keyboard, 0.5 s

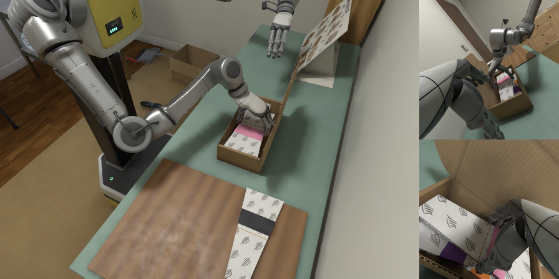R 156 654 624, -1 100 0, 91 1 -42, 82, tips 11 2 134, 25 99 136, 7 101 135, -11 104 131. L 240 522 880, -11 91 -41, 25 42 87, 104, tips 9 11 133, 25 -111 135, 6 -113 134, -11 -114 131. Base. Camera 1525, 0 76 65, 100 0 0

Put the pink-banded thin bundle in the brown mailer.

R> a1 f29 w1 x15 thumb -1 1 0
